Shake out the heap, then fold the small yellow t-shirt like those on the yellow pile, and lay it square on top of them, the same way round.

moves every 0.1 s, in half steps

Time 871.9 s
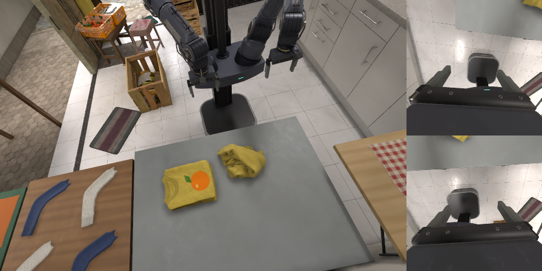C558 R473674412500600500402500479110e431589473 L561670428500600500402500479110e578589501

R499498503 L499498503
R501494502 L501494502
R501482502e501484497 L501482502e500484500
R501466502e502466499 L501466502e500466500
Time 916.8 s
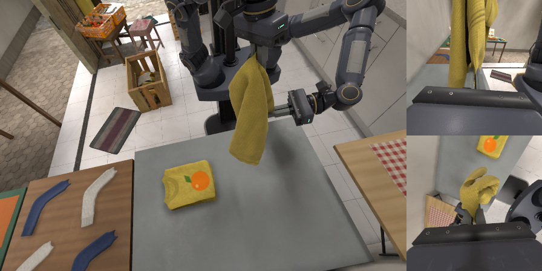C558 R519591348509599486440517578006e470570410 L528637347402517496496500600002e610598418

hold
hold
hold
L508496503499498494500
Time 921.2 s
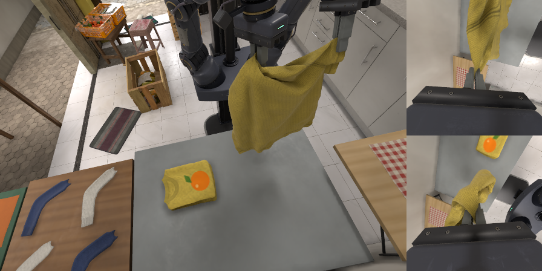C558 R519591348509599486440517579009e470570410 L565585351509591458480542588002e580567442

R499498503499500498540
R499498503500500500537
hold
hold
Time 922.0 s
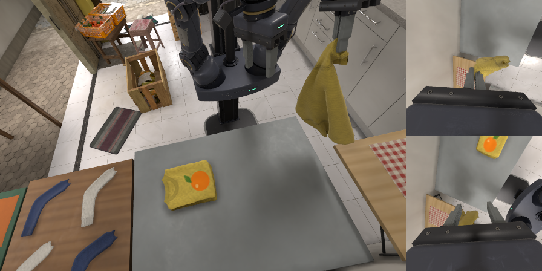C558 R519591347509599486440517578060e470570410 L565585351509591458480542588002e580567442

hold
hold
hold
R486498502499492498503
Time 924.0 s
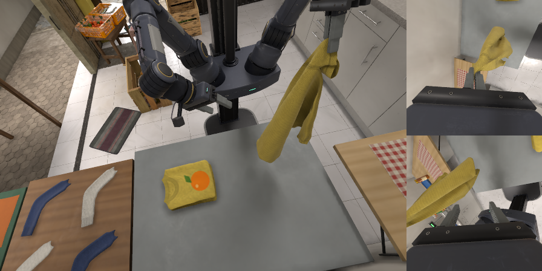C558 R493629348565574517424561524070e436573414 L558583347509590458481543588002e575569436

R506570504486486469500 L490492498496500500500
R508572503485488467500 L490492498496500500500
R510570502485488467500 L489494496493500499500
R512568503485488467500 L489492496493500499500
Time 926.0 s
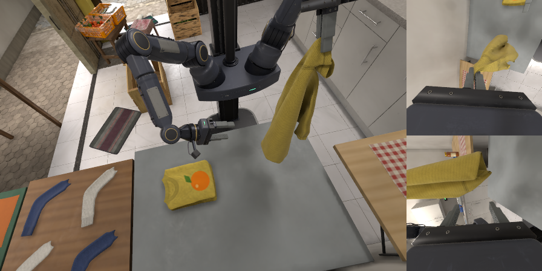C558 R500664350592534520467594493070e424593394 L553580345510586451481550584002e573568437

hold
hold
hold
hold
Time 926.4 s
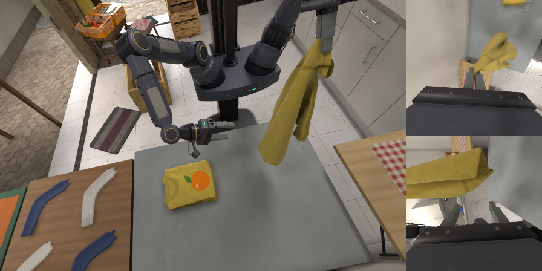C558 R500664350592534520467594493070e424593394 L553580345510586451481550584002e573568437

hold
hold
hold
hold
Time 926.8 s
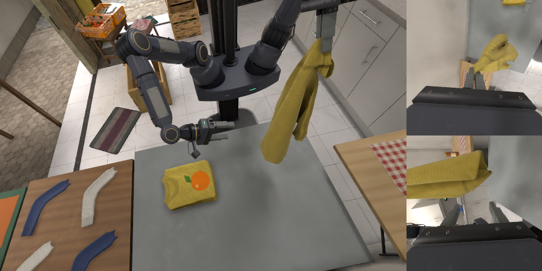C558 R500664350592534520467594493070e424593394 L553580345510586451481550584002e573568437

hold
hold
hold
hold
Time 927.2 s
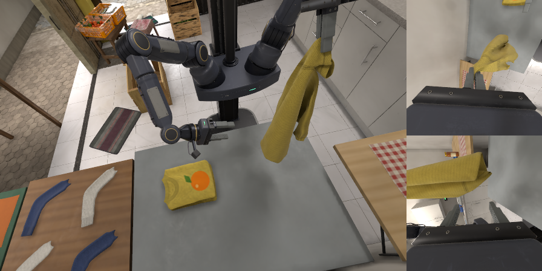C558 R500664350592534520467594493070e424593394 L553580345510586451481550584002e573568437

hold
hold
hold
hold
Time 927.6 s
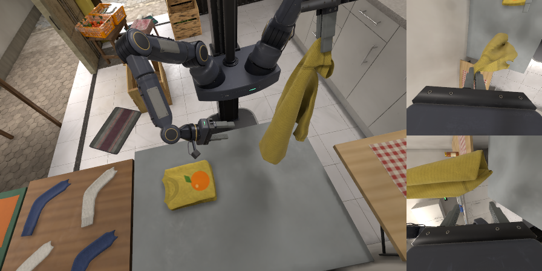C558 R500664350592534520467594493070e424593394 L553580345510586451481550584002e573568437

hold
hold
hold
hold
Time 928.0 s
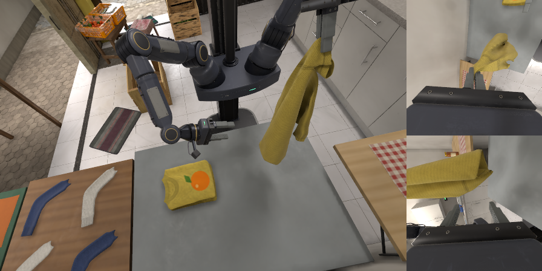C558 R500664350592534520467594493070e424593394 L553580345510586451481550584002e573568437

hold
hold
hold
hold
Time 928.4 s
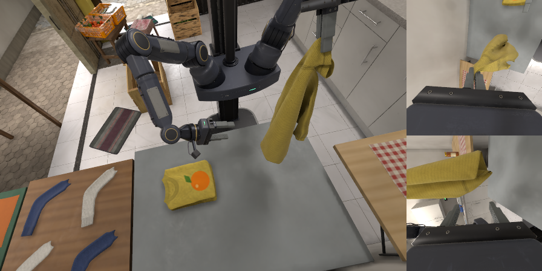C558 R500664350592534520467594493070e424593394 L553580345510586451481550584002e573568437

hold
hold
R502502504494500501500 L503498501499494503500
R504506505485500500500 L503500501500488504500
R505510506476498500500 L502500504500480509500
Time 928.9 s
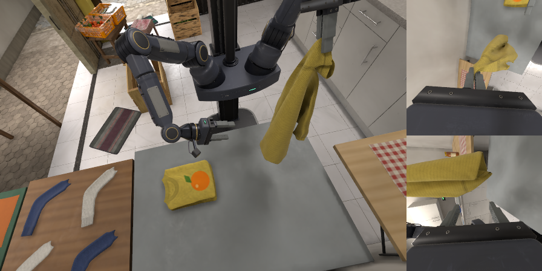C558 R500665350592535518467593487070e424593395 L553580345511587452475550583002e573568436

R505514506471498500500 L502500504501474513500
R505516506470500500500 L502500504499472513500
R507516506468500501497 L501500502499472513500
R507516506468500501500 L503498503501470513500
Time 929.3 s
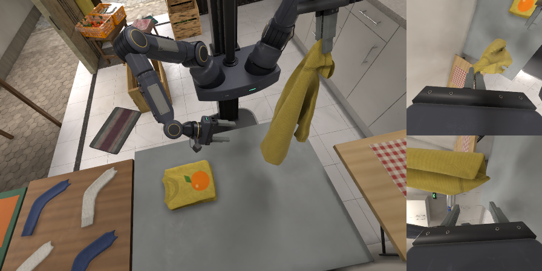C558 R501668351592539510467588466070e422592396 L553580345512588454455546576002e571569435

R507516506468498501500 L503500503502470514500
R507516506470498500500 L501502502500472515500
R507514506470500500500 L502500504499472513500
R508514508469500499500 L502498504501470513500
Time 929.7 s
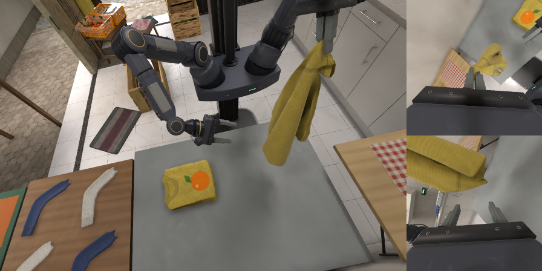C558 R503672351592540502467578447067e419593398 L553581345513590458435540565002e569570432

R506514508470498500500 L501500502501470513500
R505516506470498500500 L501500502499472513500
R507514506468500501497 L503500503499472513500
R508514508467500499500 L503500503500472515500
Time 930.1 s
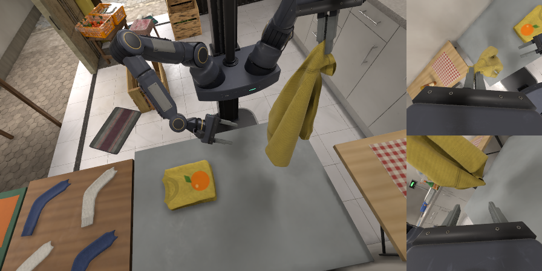C558 R504675352592540493467564430067e416596399 L553581344513591461420533550002e567571430

R508514508470498500500 L501502502502472514500
R507516506469498499500 L501500502502470514500
R507514506467500499496 L501500502499470513500
R507514506468500501500 L502500504499472513500
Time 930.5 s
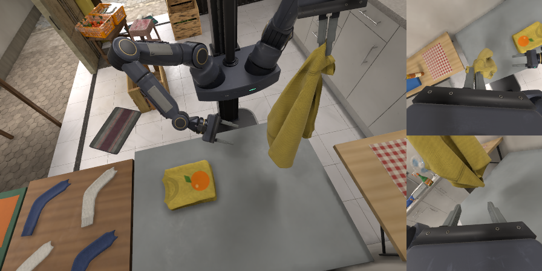C558 R505678353592537485468546417063e410602399 L553581344512593464408524532002e565572427

R508512508470498500500 L502500505499472513500
R508512508470498500500 L503500503501470513500
R507514506470500500500 L503500501501470513500
R508514508467500499500 L501500502502472514500
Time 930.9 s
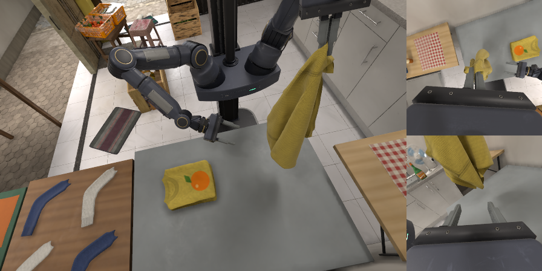C558 R506681354592534479469530410063e403611400 L553581344511594467402516515002e563574424

R508514508467498499497 L502500504500472515500
R506514508470498500500 L501500502499472513500
R508514508470500500500 L502500504499470513500
R505510506474500501500 L501500502500476511500
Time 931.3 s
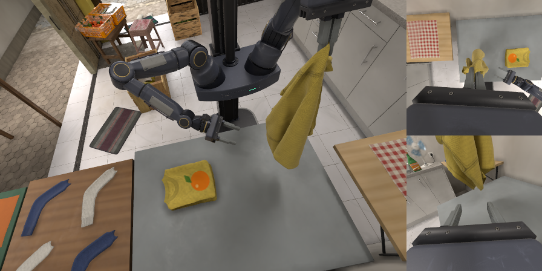C558 R508685355592528472469506405060e394627402 L553582344507595469400505492002e562575422

R505506506480500500500 L502500504501484508500
L502498504500492504500
hold
L502498504
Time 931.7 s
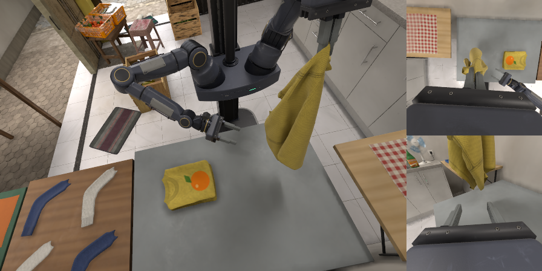C558 R508685355592526470469500405060e392634404 L553582344507595470401503487002e561576421

hold
hold
hold
hold
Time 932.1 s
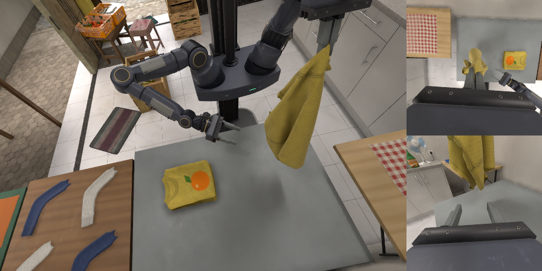C558 R508685355592526470469501405060e392634404 L553582344507595470401503487002e561576420

hold
hold
hold
hold
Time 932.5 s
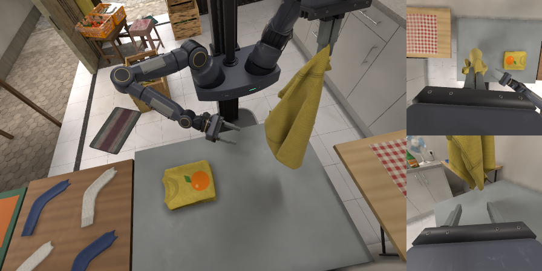C558 R508685355592526470469501405060e392634404 L553582344507595470401503487002e561576420

hold
hold
hold
hold
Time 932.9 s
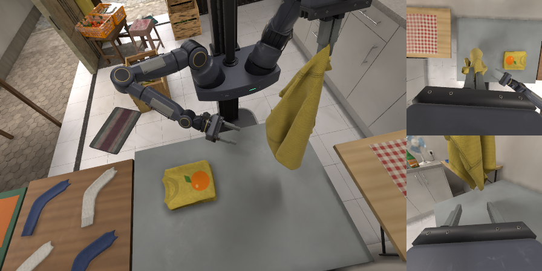C558 R508685355592526470469501405060e392634404 L553582344507595470401503487002e561576420

hold
hold
R515502493497502499500
R531506486497504497500
R550512475498508496500
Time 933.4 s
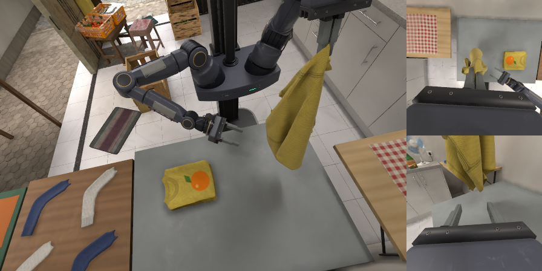C558 R511686354592525469468500405060e392639403 L553582344507595470401503487002e561576420

R562516468498510496497
R570518465498512495500
R569516463498514495500e549634476
R569516463498514495500e558624478
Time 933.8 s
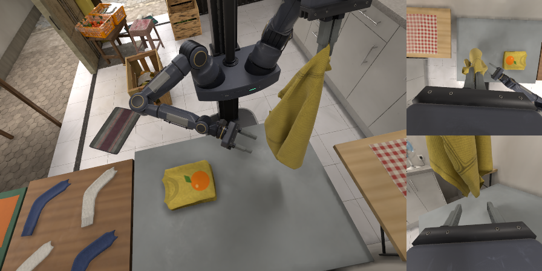C558 R524690346590521462461500408060e399666397 L553582344507595470401503487002e561576421

R565514464498512495500
R553514472498510496500
R539510480498508496500e544554491
R522504490
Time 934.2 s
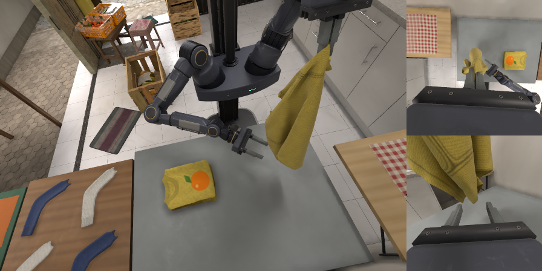C558 R536693339587517455454501411057e411683394 L553582344507595470401503487002e561576420

hold
hold
hold
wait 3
R510500498
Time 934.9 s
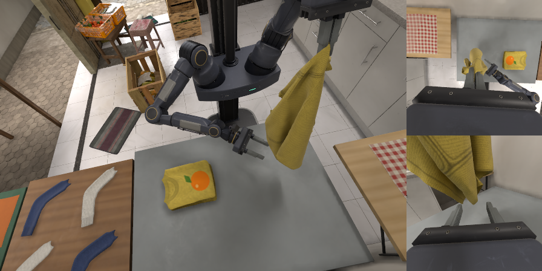C558 R536693339587517455454501411057e412684393 L553582344507595470401503487002e561576421

R523504492499500503500
R538508487502500505500
R547510483502500505500
R553510481502500505500
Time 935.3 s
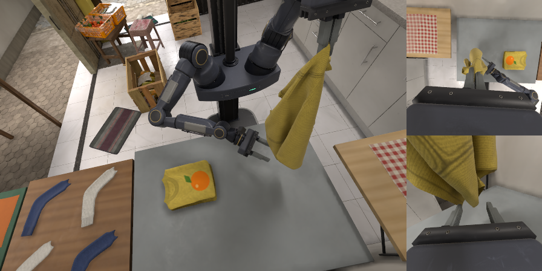C558 R543695336587520455454500411057e418684388 L553582344507595470401503487002e561576421

R548510481502500505500e548488461
R539506485502502505500e538486468
R530504489e529490476
R516502497501500502500e517496488
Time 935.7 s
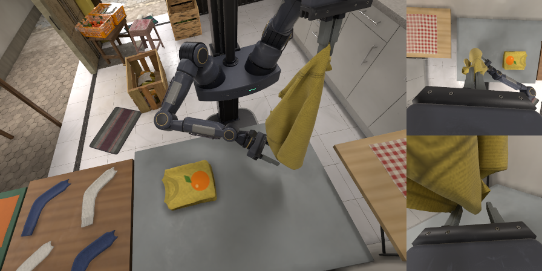C558 R551697333586524455453500412057e426682382 L553582344506595470401503487002e561576421

hold
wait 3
R501498502500500500460
R501498502500500500460
R501498502498500501460
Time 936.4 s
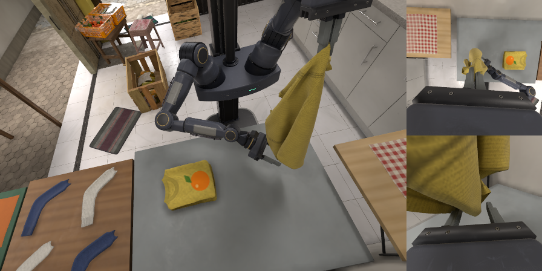C558 R552697332586524455454500411057e427682381 L553582344507595470401503487002e561576421

hold
R501498502500500500460
R501498502500500500463
R501498502500500500500
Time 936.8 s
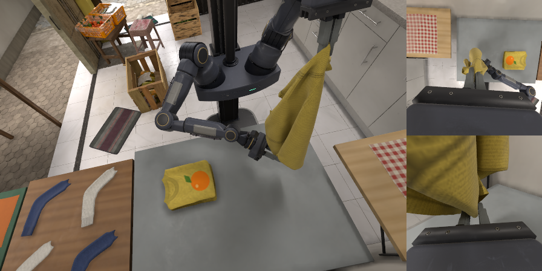C558 R552697332586524455454500411017e427682381 L553582344507595470401503487002e561576421

hold
hold
hold
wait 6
R484492498502498505500 L506500504499504498500
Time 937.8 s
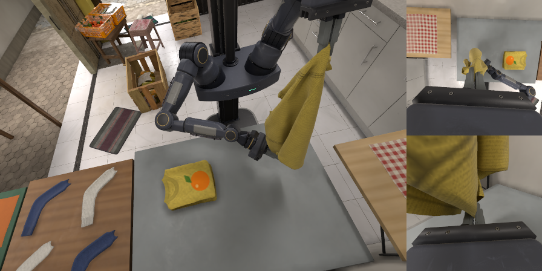C558 R552697332586524455454500411003e427682381 L553582344507595470401503487002e561576421

R470486496505494511500 L513500505500510496500
R455476492506490519500e468352466 L519502504499516494500
R446470491508488523500 L525504502499522494500
R443466490511486524500 L528504503499522492500
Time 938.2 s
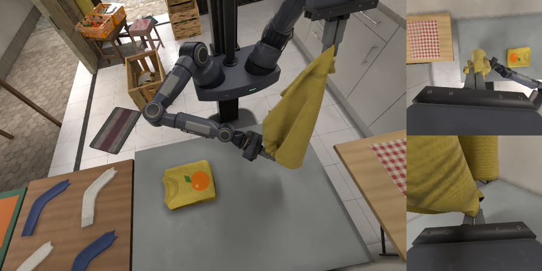C558 R543693331585536461459499409003e420655376 L556582344507595469400507498002e565574423

R446468491511486524500 L527504501499522492500
R445460485509488525500 L528504503499524492500
R443454486508488527500e599288541 L529506502499526492500
R441446485506488528500e596332554 L531508501500528489500
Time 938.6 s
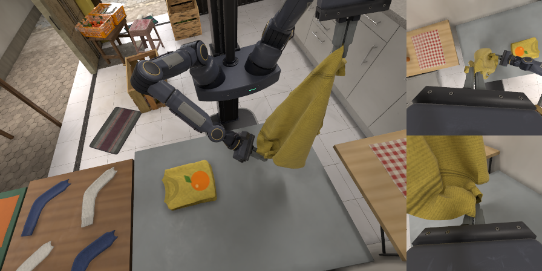C558 R532685328581552472467499405003e433607379 L562584343507594467402513515002e570573427

R442446488500486530500 L533510501500528489500
R446448487493486529500 L532510499500530489500
R446446487490486531500 L533512501501530488500
R447444489490486531500 L535512500501530487500
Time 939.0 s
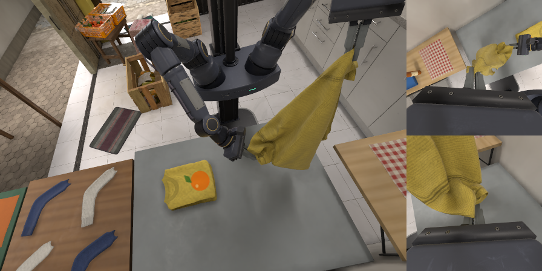C558 R522676325572566477476493403003e446586390 L568586343507594466408519533002e575572429

R451440489489486529500 L535514500499530487500
R454440490489486529500 L537516499500530489500
R456438489491486528500 L534516498501530488500
R458436488491486528500 L533516496501530488500
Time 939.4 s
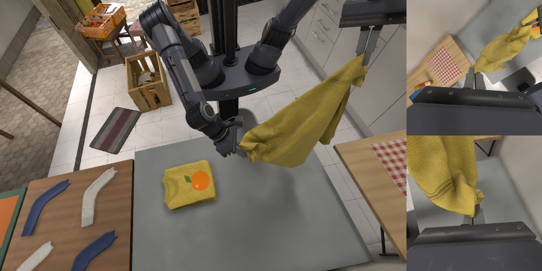C558 R511662323557579478490481402003e450578399 L576590342508593465420527554002e579571432

R459432486490486531500 L533516496501530487500
R462430488489488529500 L534516498499530487500
R464428488489492525500 L533516496499528487500
R464426488490496522500 L531514495500526489500
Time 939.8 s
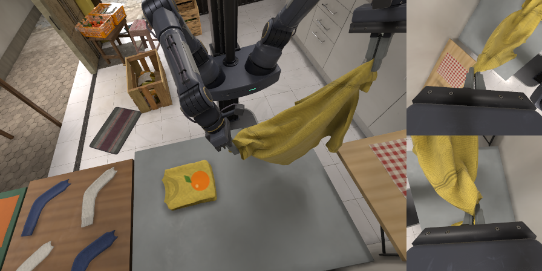C558 R502648319542587476502473404003e453573405 L583594340508592463436534569002e583572434

R468424486489498520500 L528514494500524489500
R468420486487498521500 L528516494500524489500
R469416485487498521500 L528516494500526489500
R469416485487498521500 L527514492500526489500
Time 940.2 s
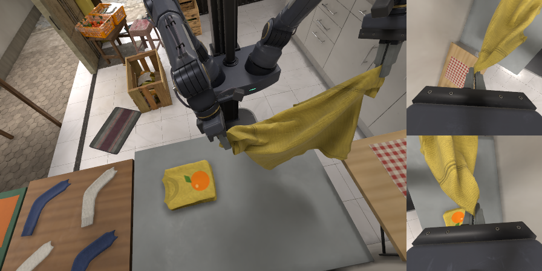C558 R495631316530591470508466406003e454571409 L589597338508592461452538579002e586572434

R470412483487498521500 L526516490499526487500
R473412484489498520500 L526516490499524487500
R476410485490498522500 L527516492499524487500
R476414486489498520500 L525514491500522489500
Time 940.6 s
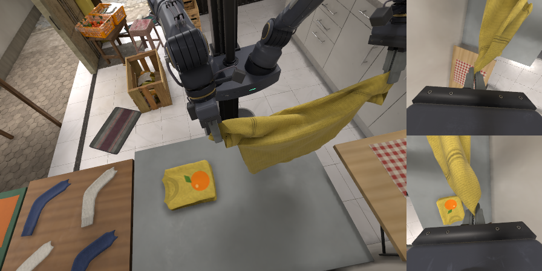C558 R490616313518591464514461409003e458571409 L594600336509591460468541585002e589573434

R483432490489498516500 L517512495499518492500
R489452494493498510500 L509508496500512496500
R495476498 L504502500501506497500
hold
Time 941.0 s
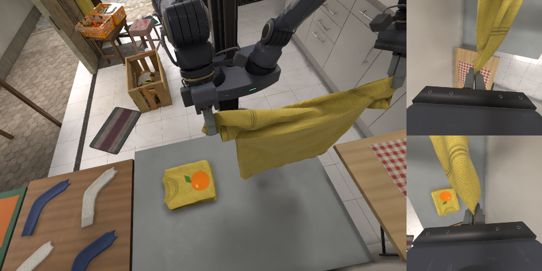C558 R487603311509591459519458411003e460571407 L597603335509591459480542589002e590574434

hold
R499498503498500501500
hold
hold
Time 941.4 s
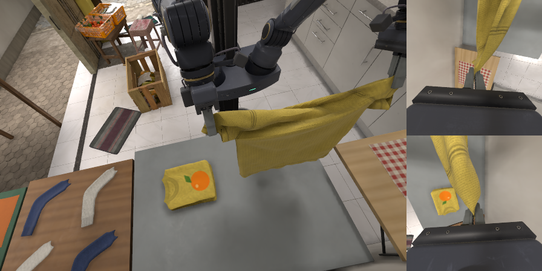C558 R487603310509591459519458411003e460571407 L597603335509591459480542589002e590574433

hold
R499500503
hold
R497500503 L497498503
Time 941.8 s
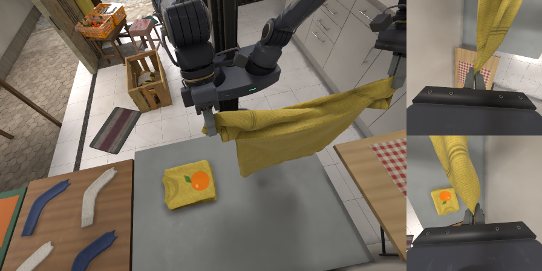C558 R487603310509591459519458411003e460571407 L597603335509591459480542589002e590574433

hold
hold
hold
hold
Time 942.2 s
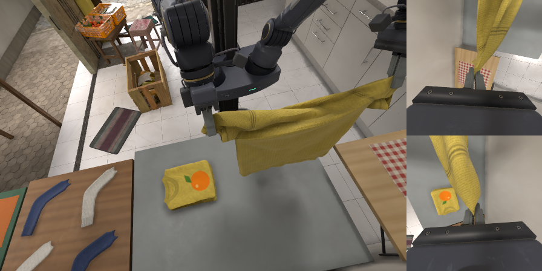C558 R487603310509591459519458411003e460571407 L597603335509591459480542589002e590574434

hold
hold
hold
hold
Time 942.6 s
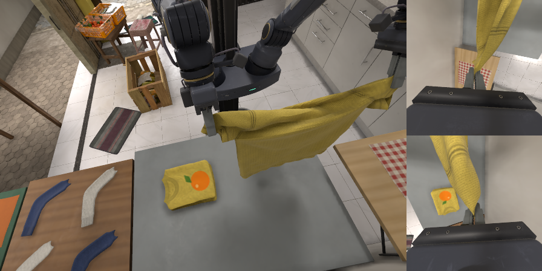C558 R487603310509591459519458411003e460571407 L597603335509591459480542589002e590574434

hold
hold
hold
hold
